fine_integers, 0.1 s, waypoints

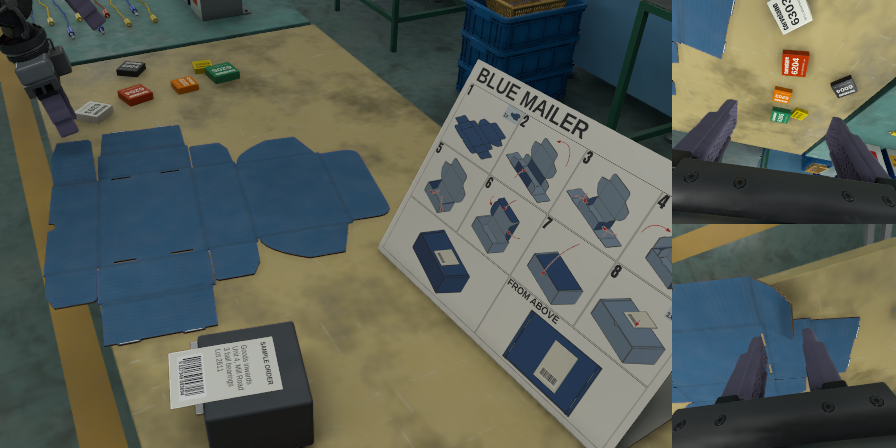R 484 -29 950, 21 -6 -98, 20 98 -1, 39. L 592 172 1049, 46 2 -89, -3 100 0, 94. Base. Camera 335 -1101 1489, 42 68 -60, 85 -53 0
48355,-2904,94995,2883,29133,-526,3905,59237,17217,104854,-449,26651,124,9400,0,0,0

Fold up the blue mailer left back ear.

48851,-3197,97581,747,28745,56,3905,59170,17089,104807,-449,26653,119,9400,-11,-6,1
